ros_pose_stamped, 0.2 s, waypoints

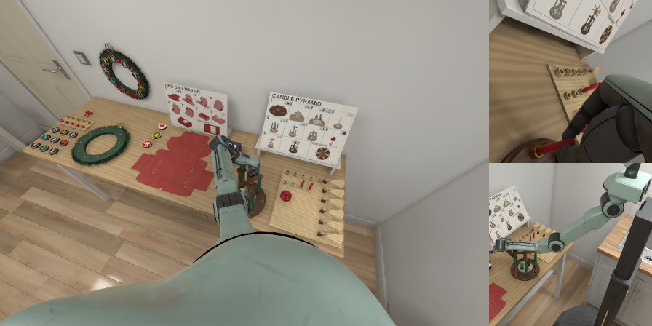R 626 151 97, -25 -23 -94, 49 -87 8, 0, tips 19 43 148, 22 68 150, 8 54 76, -13 52 68. Base. Camera 100 23 936, 57 18 -80, 30 -95 0
pose: {position: {x: 0.6262, y: 0.1509, z: 0.0969}, orientation: {x: 0.954, y: 0.245, z: -0.153, w: 0.080}}
gripper: {position: 0.0000}
thumb: {thumb_x: 0.0193, thumb_y: 0.0432, thumb_z: 0.1482}
index: {index_x: 0.0216, index_y: 0.0684, index_z: 0.1498}
middle: {middle_x: 0.0080, middle_y: 0.0544, middle_z: 0.0761}
ring: {ring_x: -0.0133, ring_y: 0.0522, ring_z: 0.0677}
base: {forward: 0.0000, left: 0.0000, turn_left: 0.000}

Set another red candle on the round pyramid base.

pose: {position: {x: 0.6260, y: 0.1509, z: 0.0927}, orientation: {x: 0.954, y: 0.245, z: -0.153, w: 0.080}}
thumb: {thumb_x: 0.0215, thumb_y: 0.0568, thumb_z: 0.1440}
index: {index_x: 0.0244, index_y: 0.0555, index_z: 0.1455}
middle: {middle_x: 0.0080, middle_y: 0.0540, middle_z: 0.0762}
